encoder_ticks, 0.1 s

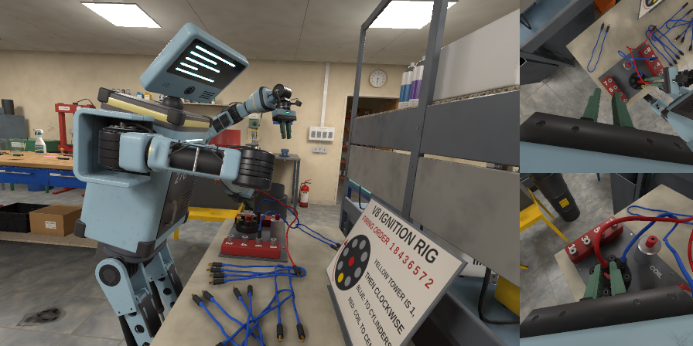R joints 99 5 -104 121 37 -57 69, 305 163 153, 29 64 -71, 91 -41 0, 13. L joints 155 59 -115 95 -59 93 165, 446 343 441, 17 -20 -96, -77 -64 0, 21. Torso joints 493. Base. Camera 417 -860 455, -7 98 -16, 100 8 5
3177,2100,859,3421,2466,1404,2829,13,3807,2725,735,3128,1374,3104,3921,21,493,0,0,2048

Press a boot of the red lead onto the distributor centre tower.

3170,2100,855,3419,2457,1405,2829,0,3807,2725,735,3129,1374,3104,3921,21,493,0,0,2048
